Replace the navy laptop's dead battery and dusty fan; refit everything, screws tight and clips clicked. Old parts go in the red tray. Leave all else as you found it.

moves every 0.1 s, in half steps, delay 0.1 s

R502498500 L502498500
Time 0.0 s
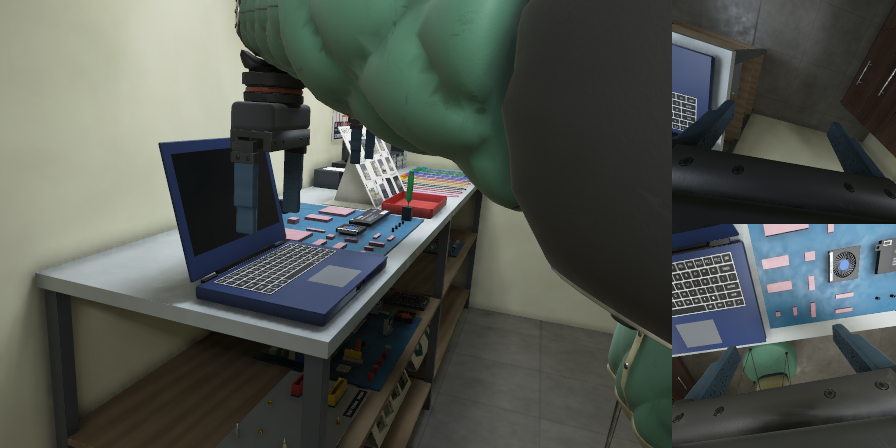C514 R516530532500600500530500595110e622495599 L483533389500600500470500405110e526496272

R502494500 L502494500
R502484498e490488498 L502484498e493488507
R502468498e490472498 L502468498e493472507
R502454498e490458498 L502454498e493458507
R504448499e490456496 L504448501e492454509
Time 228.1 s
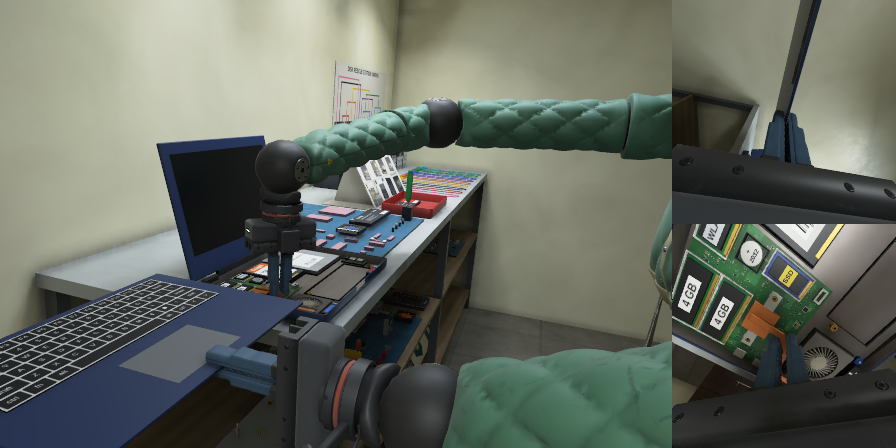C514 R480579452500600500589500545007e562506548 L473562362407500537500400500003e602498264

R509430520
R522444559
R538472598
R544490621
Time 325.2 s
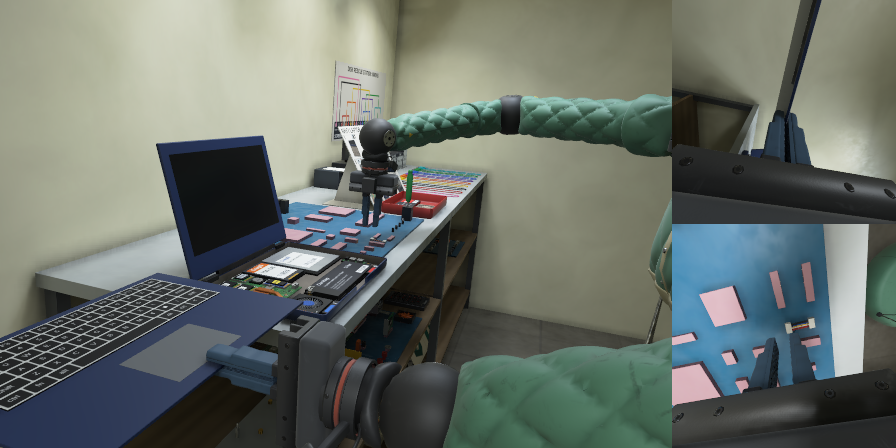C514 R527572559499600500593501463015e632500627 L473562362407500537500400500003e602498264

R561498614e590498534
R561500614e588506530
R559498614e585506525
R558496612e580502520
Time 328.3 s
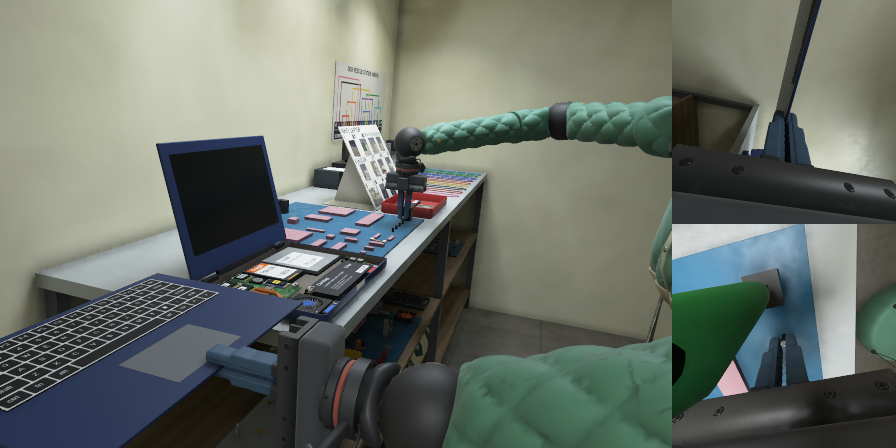C514 R553578610500600500593500464006e675502640 L473562362407500537500400500003e602498264

R502488500
R502494500
hold
hold
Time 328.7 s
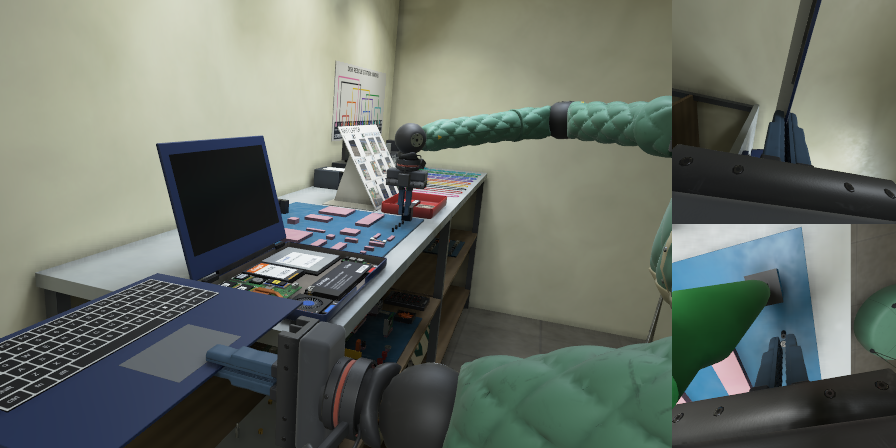C514 R553575610500600500593500464006e675501640 L473562362407500537500400500003e602498264

hold
hold
hold
R502500502
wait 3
R501482494500498500500
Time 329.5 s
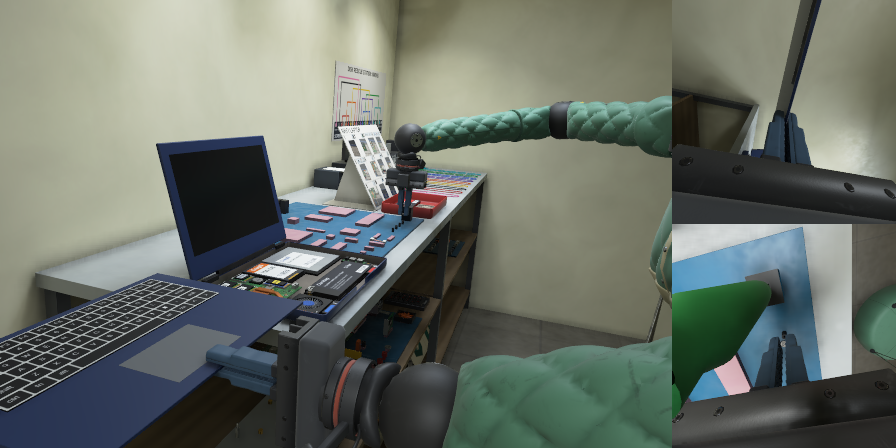C514 R553576610500600500593500464006e675501640 L473562362407500537500400500003e602498264

R497470481500492500500
R487474447500478500500e464490496
R477490413500464500500e439492491 Le489502504
R467500387500452500500e419496486
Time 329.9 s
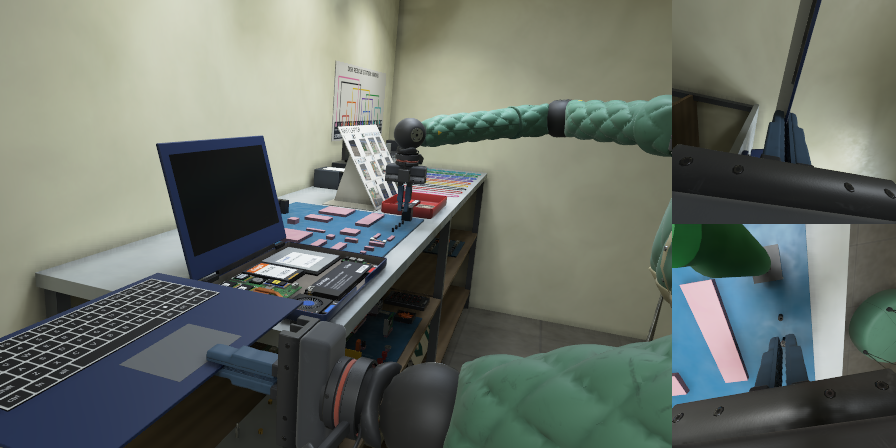C514 R551572603500600500597500474006e673500640 L473562362407500537500400500003e602498264

R464502378498448500500e414504483
R465498376498448500500e406500478
R465500376498448500500e401498473
R466500378500448500500
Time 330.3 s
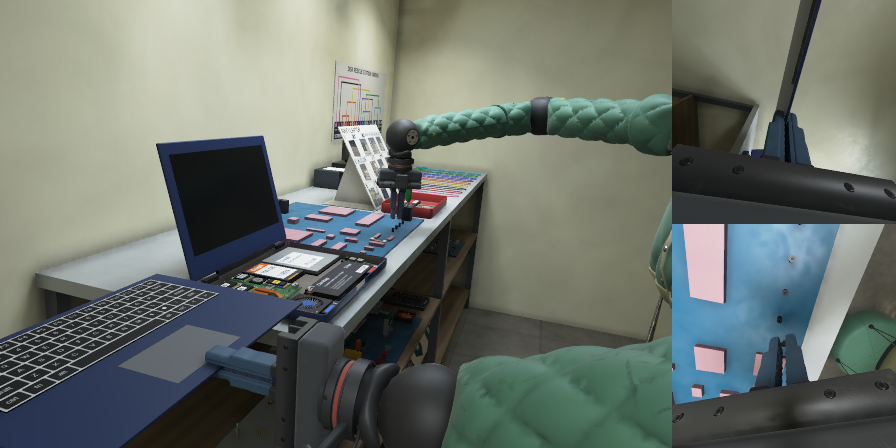C514 R543572578501600500599499510006e657499636 L473562362407500537500400500003e601498265

R465498376500446502500
R463498376500446502500
R463500374498446500500e393504453
R465502376498446500500e390502444
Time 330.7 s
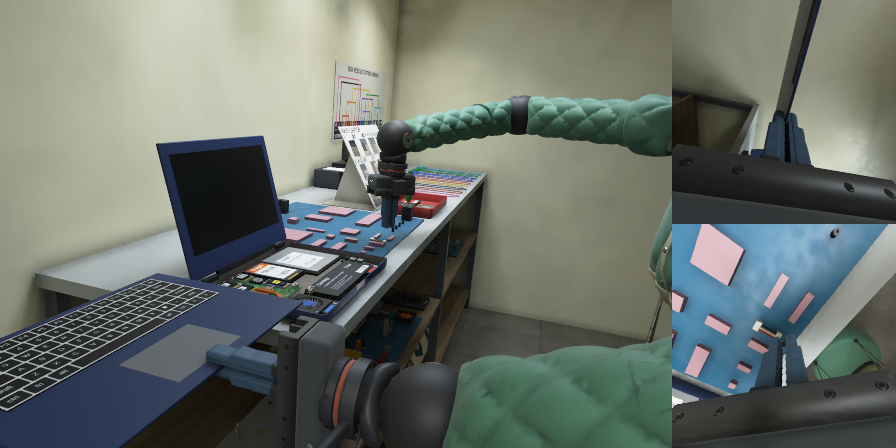C514 R535573552500600500588500547006e637499630 L473562362407500537500400500003e602498264

R465500374498446500500e393502441
R467502376500448502500e392508432
R465498376500448502500e395508429
R467498387500452502500e403510428
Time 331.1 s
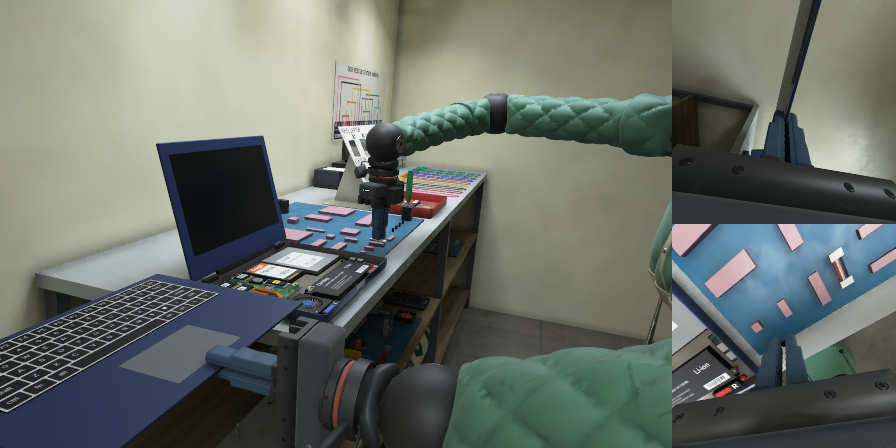C514 R527573526500600500564500577006e616499618 L473562362407500537500400500003e602498264

R471500399498456500500e418508433
R479500423498466500500
R485498445500476502500
R494496475500488502500
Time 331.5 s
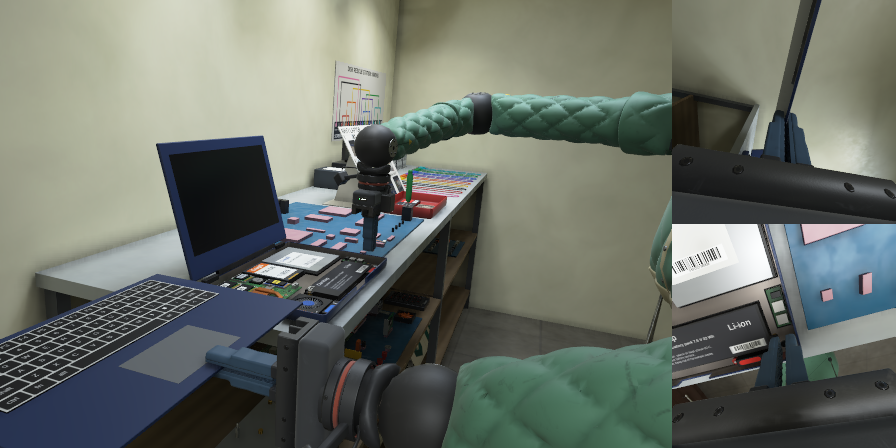C514 R521574507501600500540500592006e600500606 L473562362407500537500400500003e601497265

R501496492
hold
hold
R504510501
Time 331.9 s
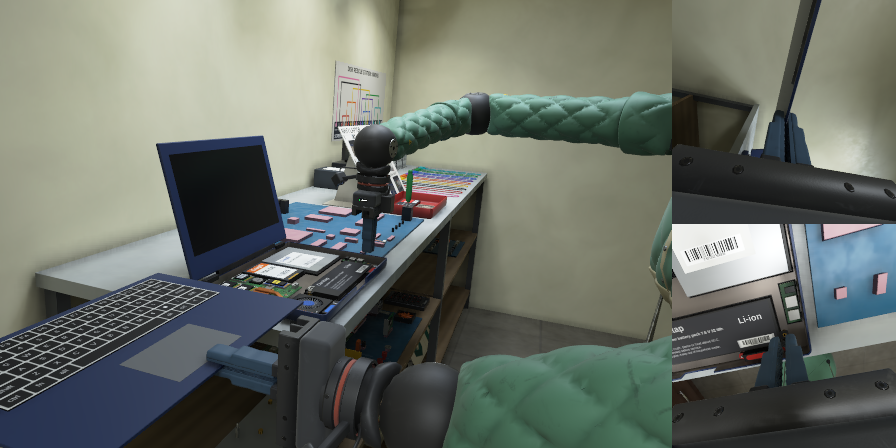C514 R521574505500600500537500593006e598500604 L473562362407500537500400500003e602497264

R506522499
R508524499
R506518499
R504514501
